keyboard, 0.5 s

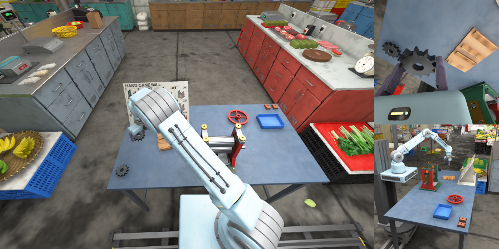R -252 638 498, -15 99 1, 57 8 82, 69. Base. Head 0 49. Camera 779, 0 76 65, 100 0 0

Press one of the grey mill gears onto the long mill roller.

> d106 r79 s24 q3 j13 x10
